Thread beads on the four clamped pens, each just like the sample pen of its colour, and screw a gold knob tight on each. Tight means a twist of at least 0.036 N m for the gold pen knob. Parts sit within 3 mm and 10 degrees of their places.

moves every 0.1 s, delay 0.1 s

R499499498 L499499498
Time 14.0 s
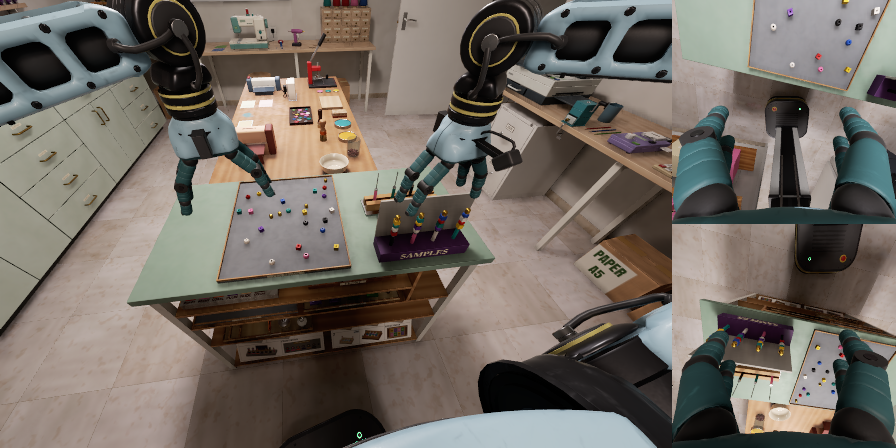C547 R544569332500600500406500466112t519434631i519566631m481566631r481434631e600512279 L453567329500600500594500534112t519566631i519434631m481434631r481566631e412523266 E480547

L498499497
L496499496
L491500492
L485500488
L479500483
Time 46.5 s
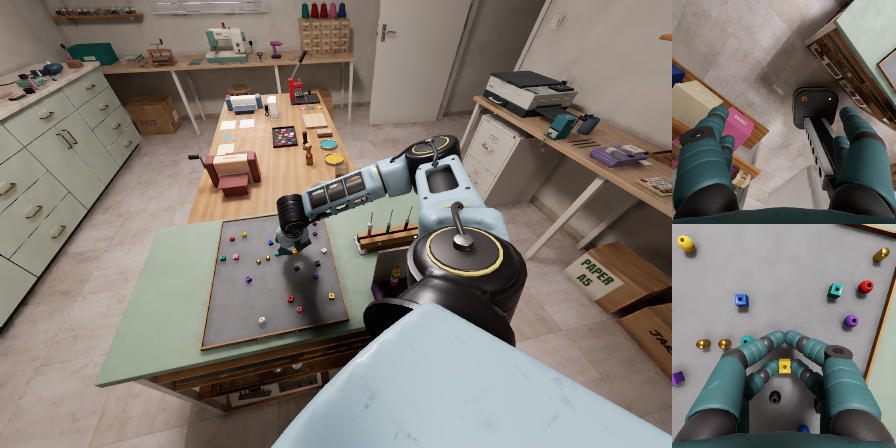C546 R467644366483593534590500544000t519494631i519508630m481514631r481487631e547563346 L382567215500600500558500581112t519566631i519434631m481434631r481566631e405539147 E446546

R550457508500504500500r500505498
R560458510500505500500
R564460511499506499500
R566463512499506499500t500502499e554490462
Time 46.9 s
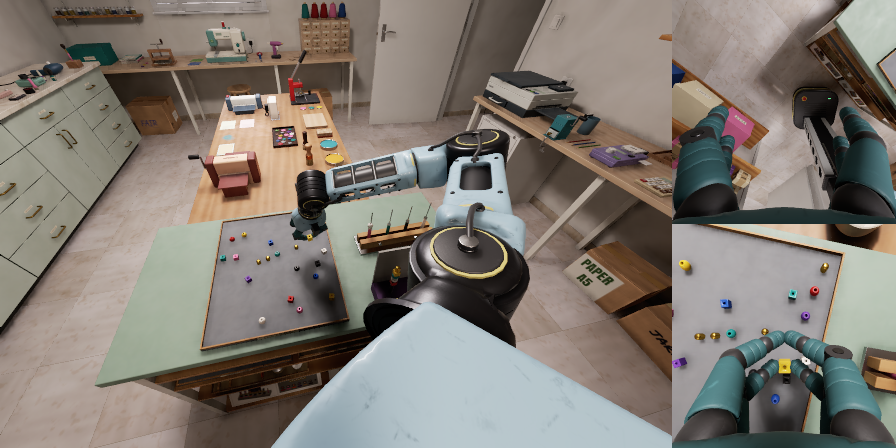C546 R481629368484592535591501541000t519494630i519507630m481514631r481487631e563557340 L382567215500600500558500581112t519566631i519434631m481434631r481566631e405539147 E446546

R567465512500506499500e551493457
R569469512500507499500e546496453
R571471512500507499500e539497452
R572476513499507499500t500503499e535497451
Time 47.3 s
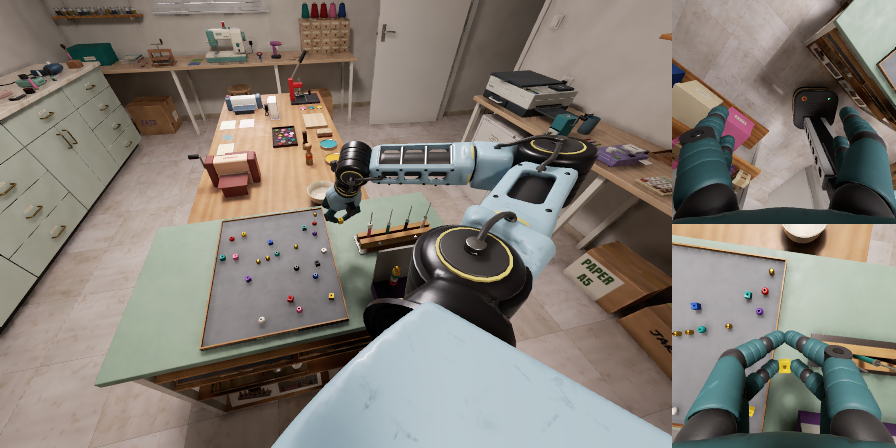C546 R504616373487593536594500534000t519494630i519507630m481514631r481487631e582554325 L382567215500600500558500581112t519566631i519434631m481434631r481566631e405539148 E446546

R572480513500506500500e528497452
R567487512500506500500e522500458
R559493510500505499500
R543501507500504499500t500502499
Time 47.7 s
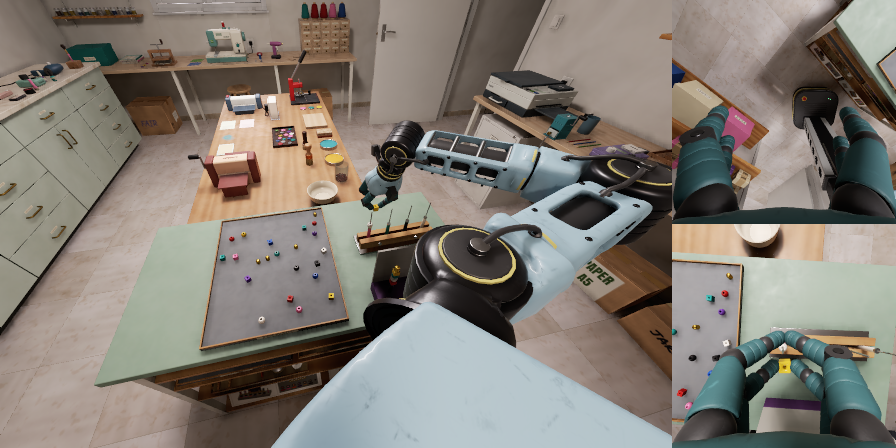C546 R528609378489593536596501527000t519495630i519508631m481514631r481487631e592553308 L382567215500600500558500581112t519566631i519434631m481434631r481566631e404539148 E446546

R527508504500503499500
R513508501
hold
hold
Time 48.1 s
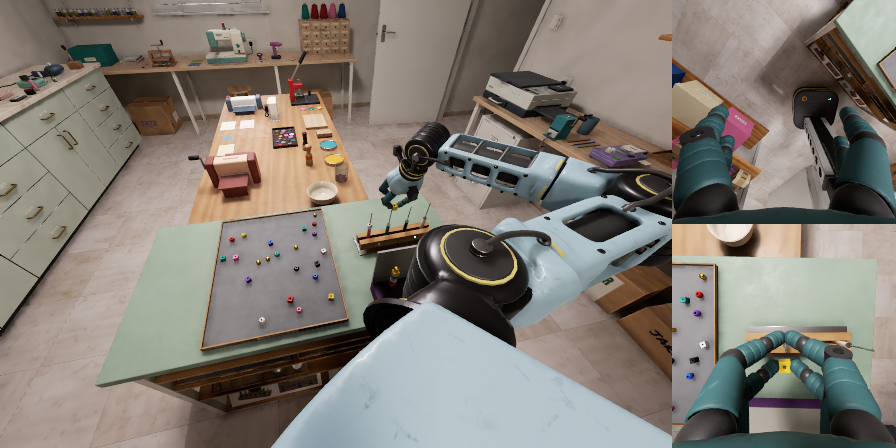C546 R540611380491593536597500523000t519495630i519508631m481514631r481487631e595554302 L382568215500600500558500581112t519566631i519434631m481434631r481566631e404539148 E446546

hold
R499500506
R497502511
R497503511
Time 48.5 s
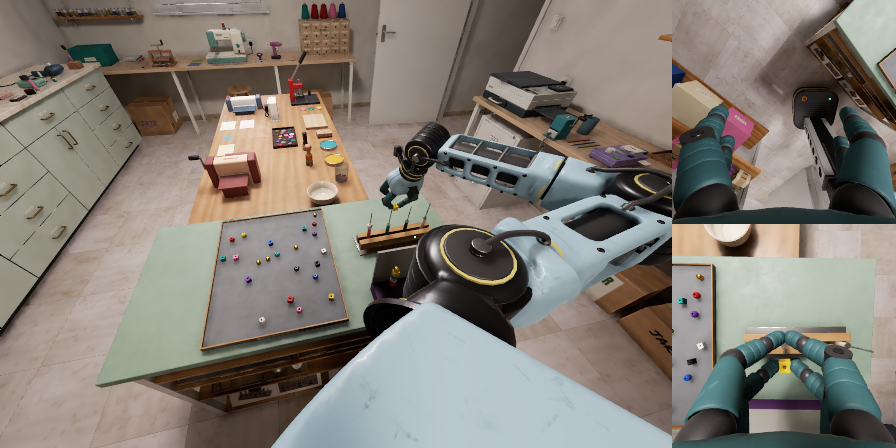C546 R540612381492593536597500523000t519495630i519508631m481514631r481487631e595554303 L382567215500600500558500581112t519566631i519434631m481434631r481566631e404539148 E446546

R499504506
R500504501
R501504499
R501506498
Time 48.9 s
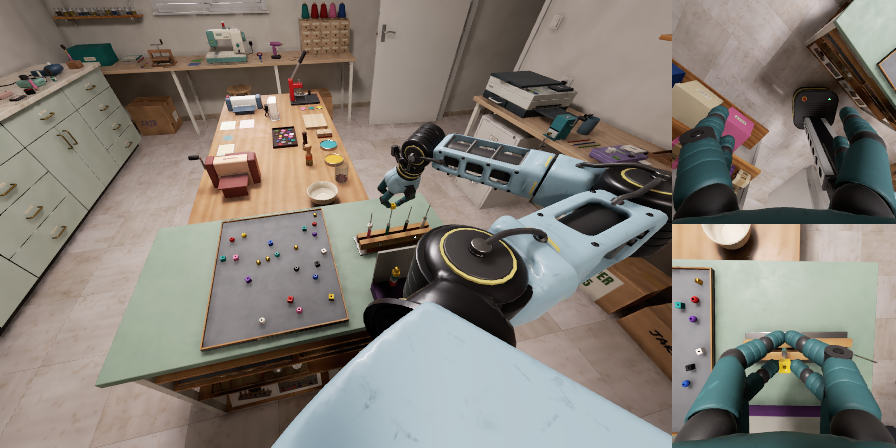C546 R539613383492593536597500523000t519495630i519508631m481514631r481487631e594554305 L382567215500600500558500581112t519566631i519434631m481434631r481566631e405539148 E446546

R501508499
R500514499
R501519499e500504501
R500522499
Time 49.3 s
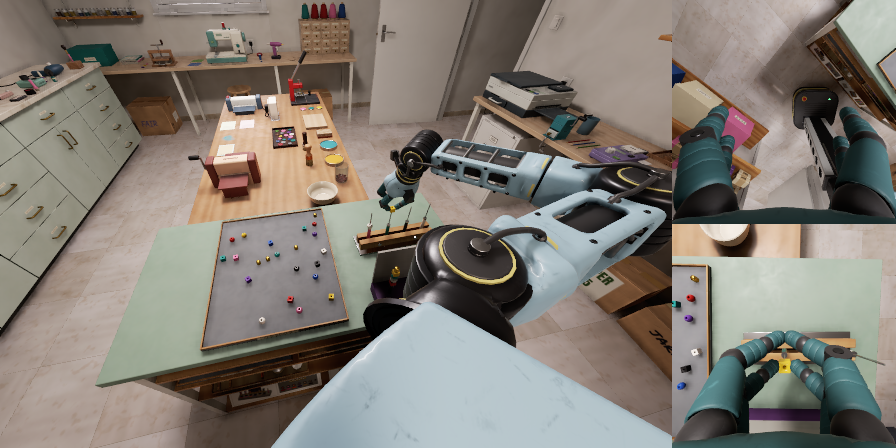C546 R539617383492593536597500523000t519495630i519508631m481514631r481487631e593554306 L382567215500600500558500581112t519566631i519434631m481434631r481566631e405539148 E446546

R501523499
R500523499
R501523498
R501517499
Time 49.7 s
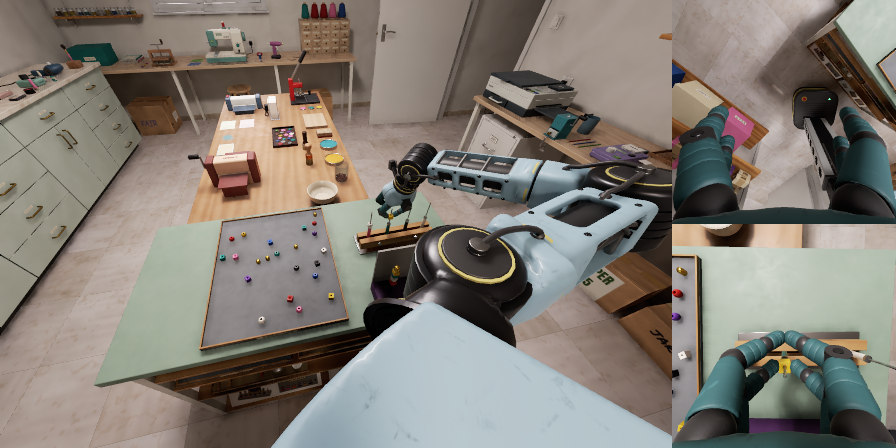C546 R539625383492593536597500523000t519495630i519508631m481514631r481487631e593554307 L382566215500600500558500581112t519566631i519434631m481434631r481566631e404539148 E446546

R501511499
hold
hold
hold
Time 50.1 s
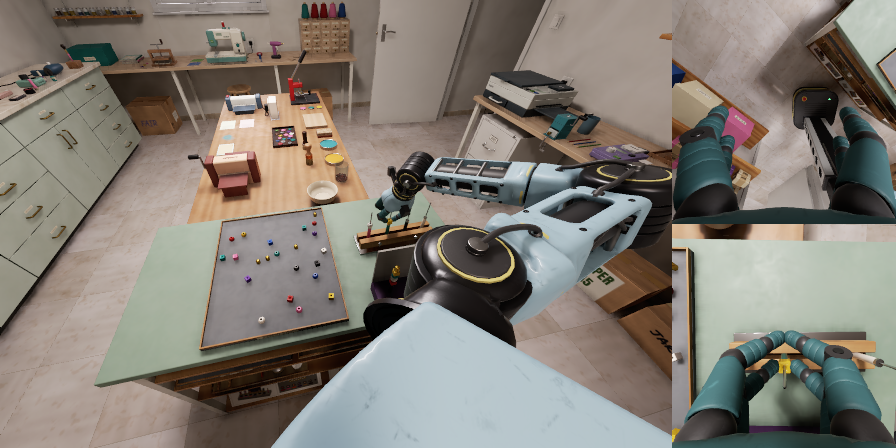C546 R539629383492593536597500523000t519495630i519508631m481514631r481487631e592554308 L382567215500600500558500581112t519566631i519434631m481434631r481566631e404539148 E446546

Rt500501499
R500498499t500496500i500502499m500499499r500501499
R500491499t500488501i500511500m500505500r500494500
R501482499t500483501i500516501m500509500r500490500e503501494
R501469499m500509500r500490500e503500491
R500459498e502499493
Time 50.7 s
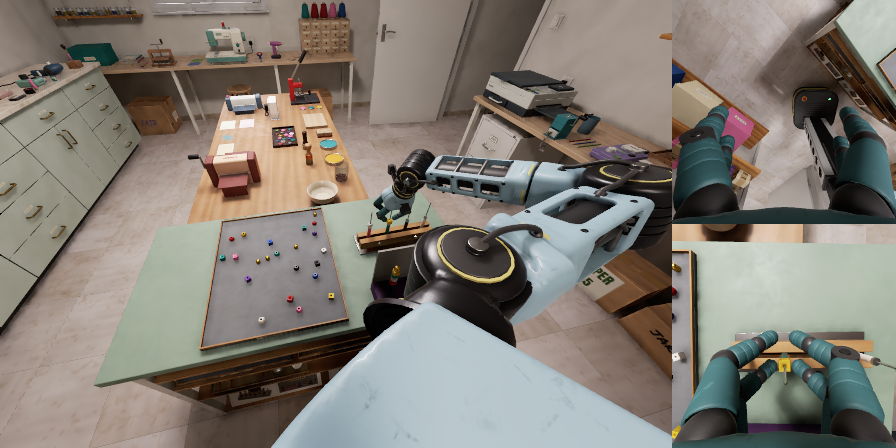C546 R539626383492593536597500523017t519483631i519516631m481518631r481483631e593554308 L382567215500600500558500581112t519566631i519434631m481434631r481566631e404539148 E446546

R494454496e501498496
R486458491499502500500m500501500e500498500
R469478482498504500500e495499512
R453502473497507499500e490500524
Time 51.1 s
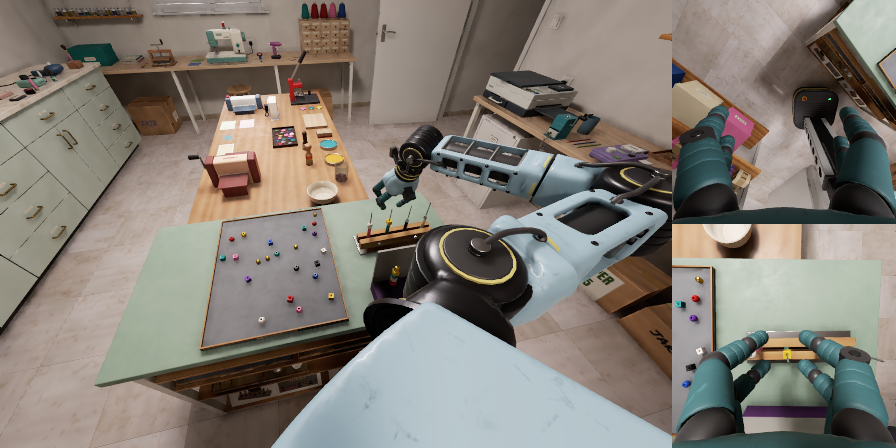C546 R537612382492593537598500522031t519476631i519523631m481524631r481476631e593553306 L382567215500600500558500581112t519566631i519434631m481434631r481566631e404539148 E446546

R442518466497508499500
R439524463497508500500
R439525460497508500500
R440525458497509500500
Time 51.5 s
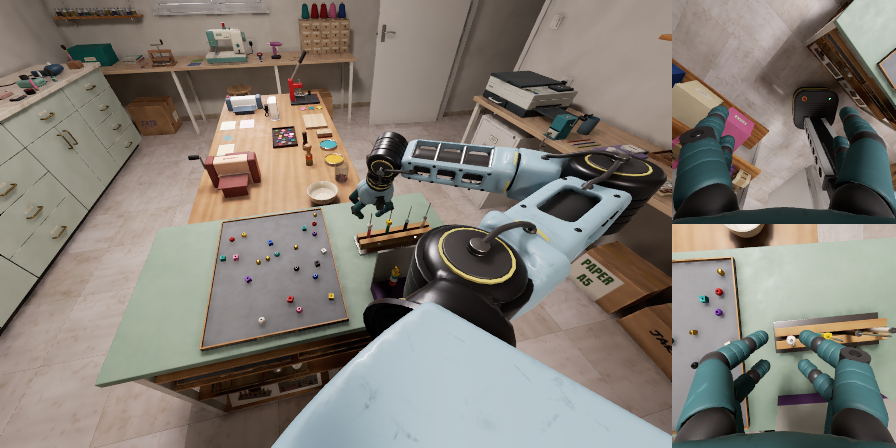C546 R520615372496594534599499513031t519476631i519524631m481524631r481476631e588553316 L382567215500600500558500581112t519566631i519434631m481434631r481566631e405539148 E446546

R441525456497509501500
R442525456497509501500
R444526454497509501500
R445525453497509501500
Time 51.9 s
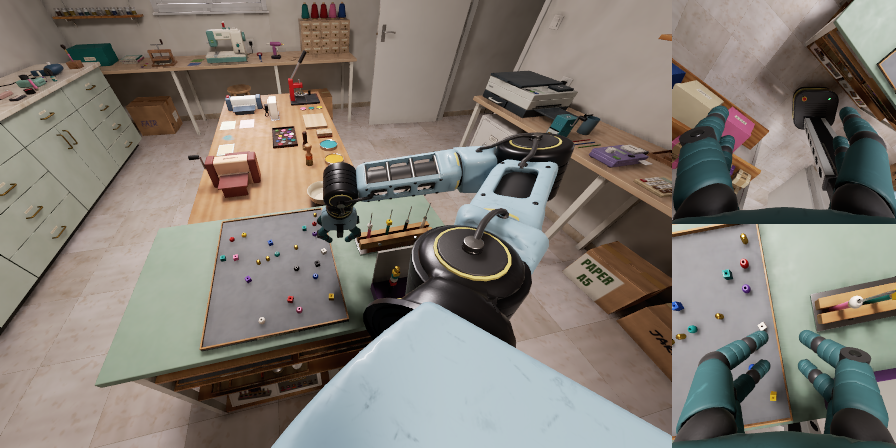C546 R499625357500595531600499503031t519476631i519524631m481524631r481476631e573555333 L382567215500600500558500581112t519566631i519434631m481434631r481566631e405539148 E446546

R447525451497508501500
R450525450497508501500e427517524
R457526454497507501500
R465526461498506501500
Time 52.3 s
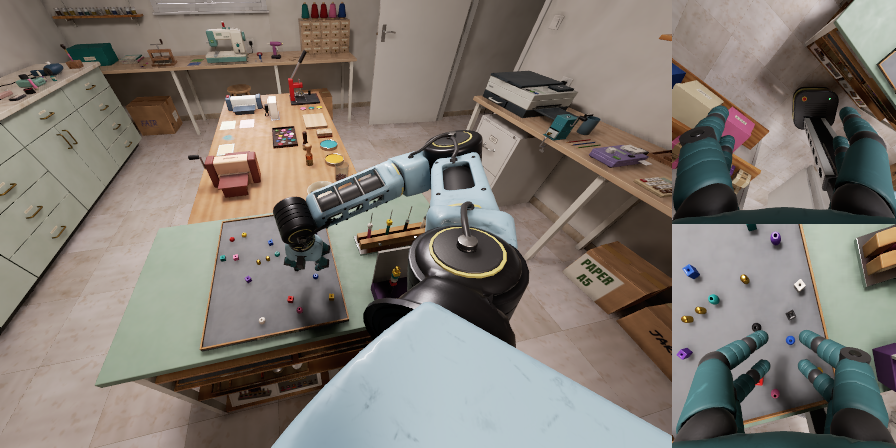C546 R480634340503596528600499492031t519476631i519524631m481524631r481476631e549561345 L382567215500600500558500581112t519566631i519434631m481434631r481566631e405539148 E446546

R477524473498504501500
R488521484
R496514493499501501500
hold
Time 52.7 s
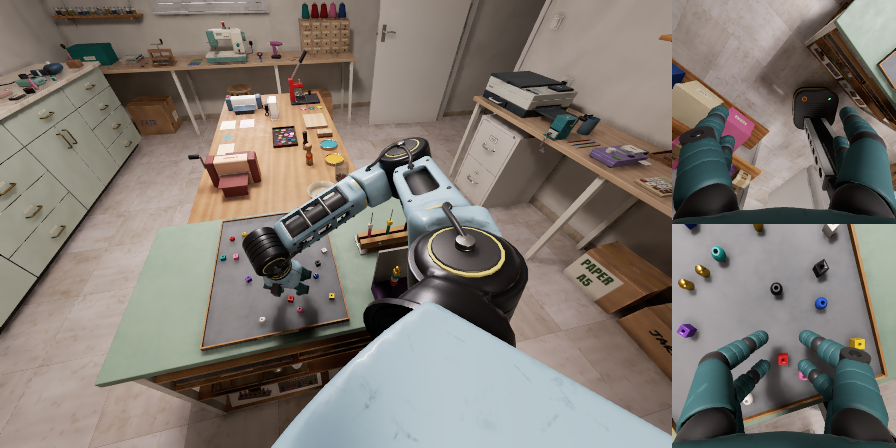C546 R470642330504596526599499486031t519476631i519524631m481524631r481476631e534566347 L382567215500600500558500581112t519566631i519434631m481434631r481566631e405539148 E446546

hold
hold
hold
R501506501t500505500i500494500m500496500r500505500
R501512501500499500500
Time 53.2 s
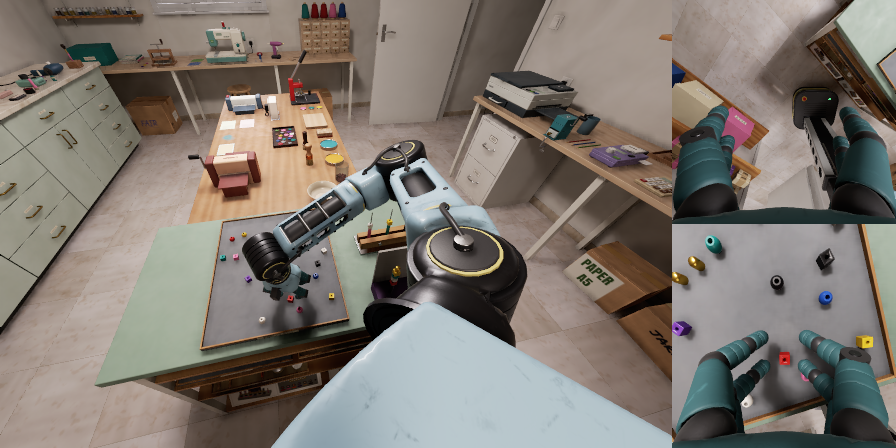C546 R470644329504597525599500486031t519476631i519524631m481524631r481476631e533567347 L382567215500600500558500581112t519566631i519434631m481434631r481566631e405539148 E446546

R502514501t500505500i500494500m500496500
R502510501t500505500i500494500m500496500r500504500
R501505500t500505500i500494500m500496500r500504500
Rt500505500i500494500m500496500r500504500
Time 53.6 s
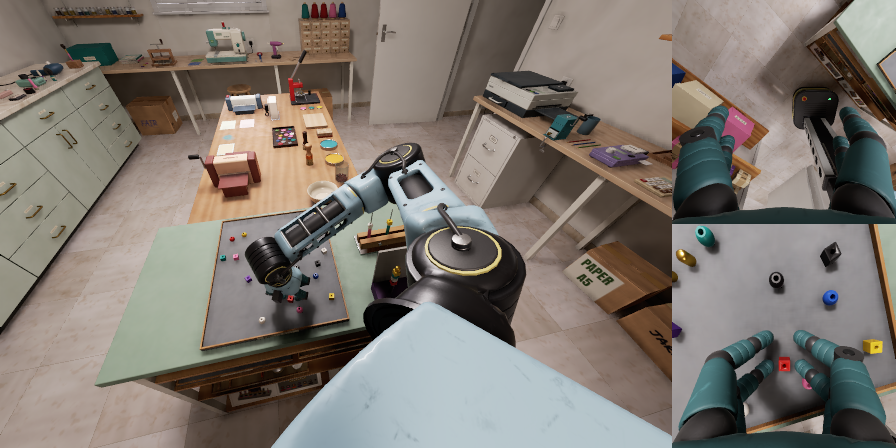C546 R470648330504597525599499487018t519482631i519517631m481519631r481481631e532568347 L382567215500600500558500581112t519566631i519434631m481434631r481566631e405539148 E446546

Rt500505500i500494500m500496500r500504500
Rt500505500i500494500m500496500r500504500
Rt500505500i500494500m500496500r500504500
Rt500505500i500494500m500496500r500504500
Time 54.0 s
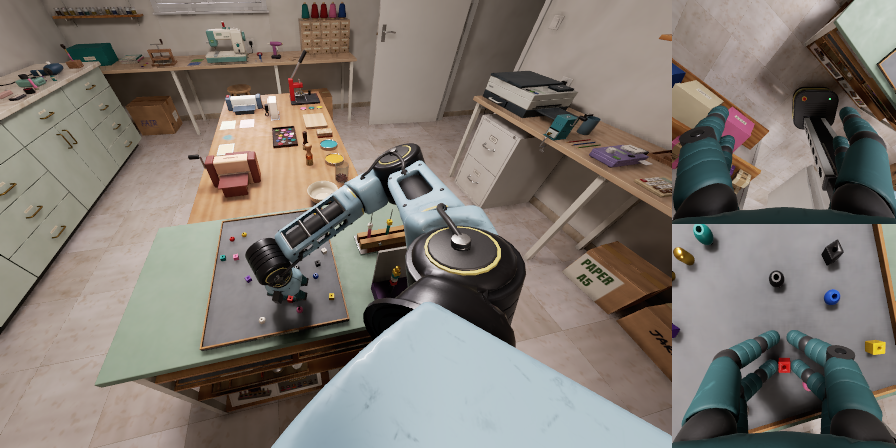C546 R470649330504597525599500487005t519489631i519510631m481515631r481486631e532568347 L382567215500600500558500581112t519566631i519434631m481434631r481566631e405539148 E446546

Rt500505500m500501500r500499500
Rt500502498i500496497m500496498r500504498
Rt500502498i500495497m500495498r500505498
hold
Ri500496498
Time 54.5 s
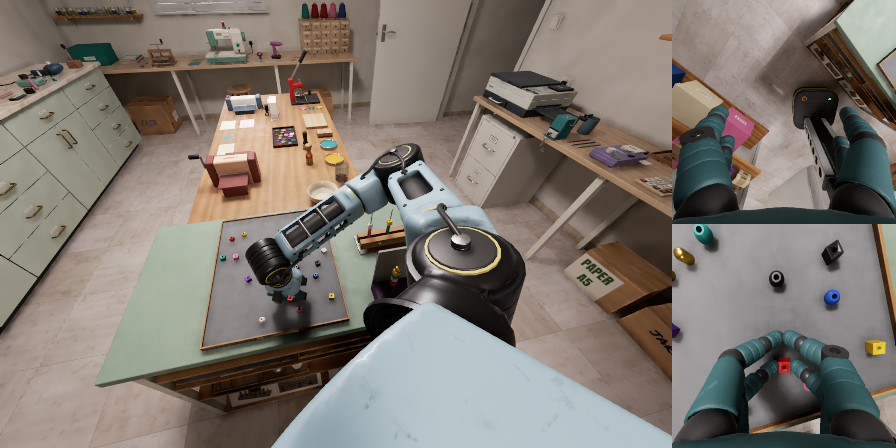C546 R470649330504597525599500487000t519492631i519505631m481514631r481487631e532568347 L382567215500600500558500581112t519566631i519434631m481434631r481566631e405539148 E446546

R501499499
R502492499
R503482501
R510470508500499500500
R520461517500498500500
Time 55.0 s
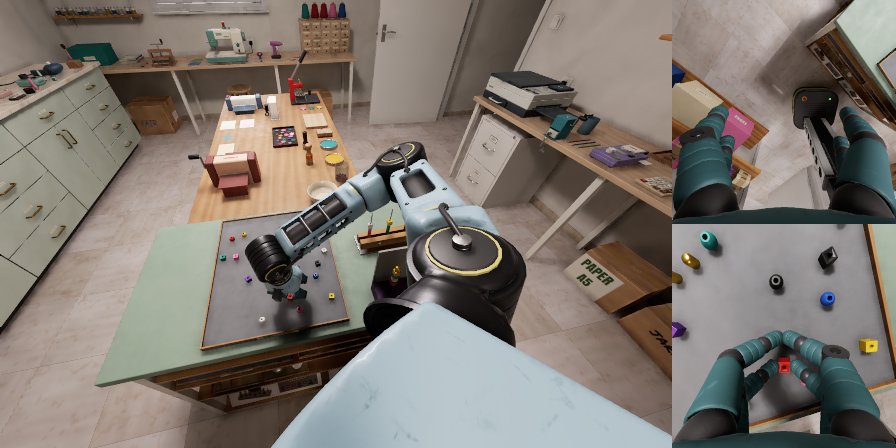C546 R470645330503597525599500487000t519492631i519505631m481514631r481487631e533567347 L382567215500600500558500581112t519566631i519434631m481434631r481566631e405539148 E446546

R534458529500496500500
R547460538500494500500
R556463543500493500500
R560465545500492499500
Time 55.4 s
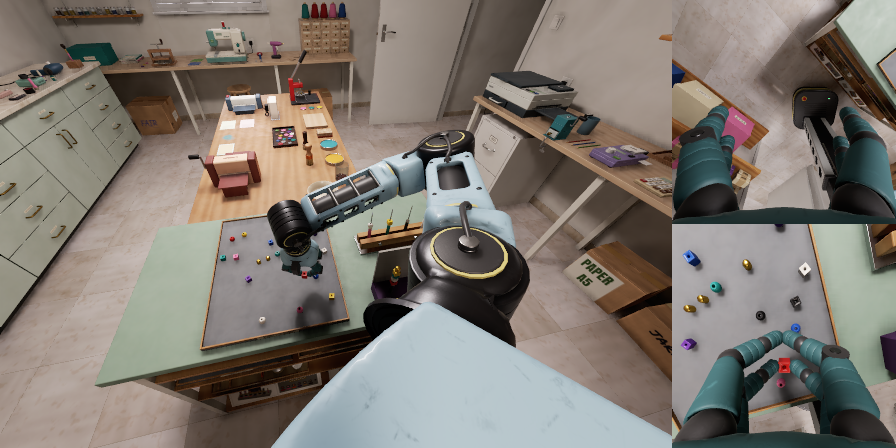C546 R482631340501597525600501492000t519492631i519505631m481514631r481487631e550560345 L382567215500600500558500581112t519566631i519434631m481434631r481566631e405539148 E446546

R563468545500492499500
R565471544501492499500e565491451
R567474542501492499500e557495447
R568476541501492500500e545499447
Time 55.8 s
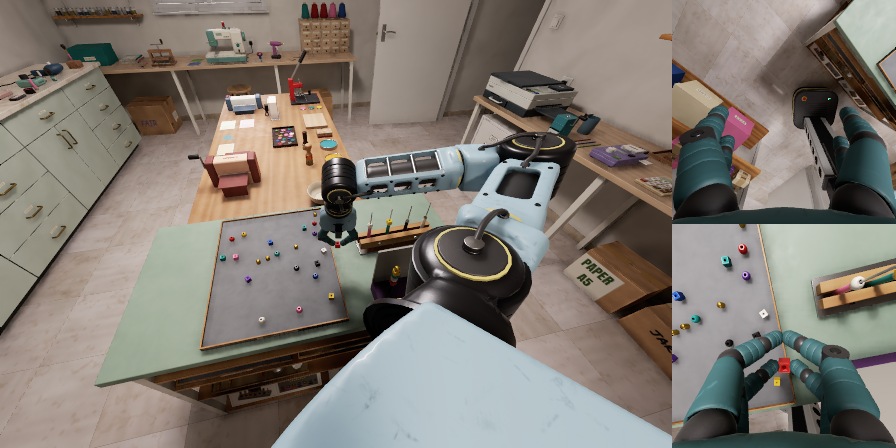C546 R503620356499597525600500502000t519492631i519505631m481514631r481487631e576554331 L382567215500600500558500581112t519566631i519434631m481434631r481566631e405539148 E446546

R569479540500492500500e535498451
R570482539500492499500e527498457
R572484538501492499500e520500463
R571486536501492499500e514500468
